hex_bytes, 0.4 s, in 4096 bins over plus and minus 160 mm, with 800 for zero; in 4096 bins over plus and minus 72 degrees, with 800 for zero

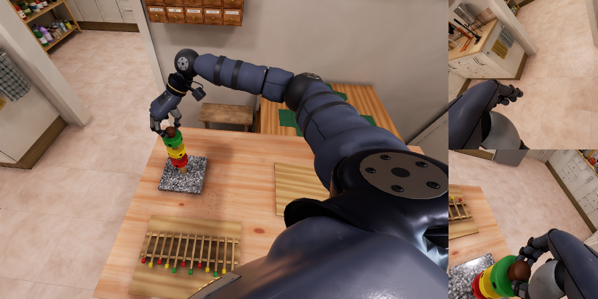R -178 478 436, 1 100 0, -87 1 -50, 23, tips 14 29 124, 24 67 125, 5 66 124, -10 40 61, -21 40 56. L -572 262 67, 0 100 0, 58 0 -81, 96, tips 15 12 123, 21 -106 124, 4 -106 125, -13 -107 122, -28 -104 102. Base. Head -35 53. Camera 769, 0 80 60, 100 0 0

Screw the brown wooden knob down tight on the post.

80C7FD7FD7FC800C36EAB80D8077FC8008008008008008008018047D97FB8117E2800800800800800800000800800800800800800800800800800800800800800800800800800800800
